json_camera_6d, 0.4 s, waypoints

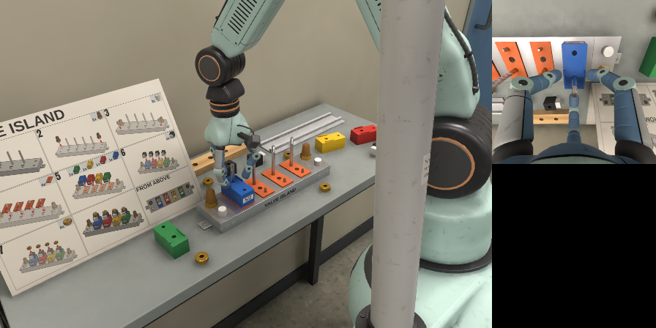R -32 23 899, 6 86 51, -99 13 -10, 44, tips 0 -30 147, 27 15 147, -26 15 146. Base. Camera 586, -3 -84 -54
{"arm": {"position": [-0.032, 0.023, 0.899], "rotation": [0.147, 0.493, -0.858, -0.987, 0.129, -0.095], "gripper": 0.044, "thumb": [0.000, -0.030, 0.147], "index": [0.027, 0.015, 0.147], "middle": [-0.026, 0.015, 0.146]}, "base": [0.000, 0.000, 0.000]}

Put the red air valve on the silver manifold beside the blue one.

{"arm": {"position": [-0.022, -0.035, 0.872], "rotation": [0.275, 0.475, -0.836, -0.960, 0.188, -0.209], "gripper": 0.054, "thumb": [0.000, -0.035, 0.147], "index": [0.031, 0.017, 0.147], "middle": [-0.031, 0.018, 0.146]}, "base": [0.000, 0.000, 0.000]}
